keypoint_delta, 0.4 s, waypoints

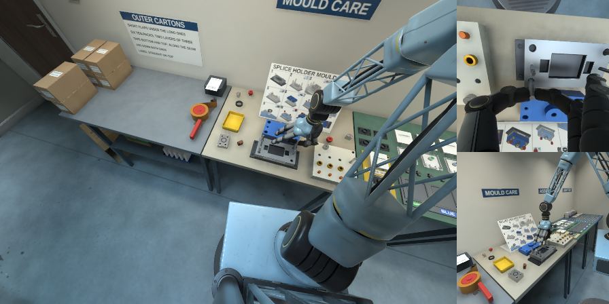R 337 725 490, -5 100 3, -95 -6 30, 5, tips 0 -17 156, 30 109 170, 0 12 159, -30 99 175. Base. Camera 788, 0 86 52, 100 0 0

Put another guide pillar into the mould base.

R500489500504500499496499502t500499500i500500500m500501500r500500500 B500500500
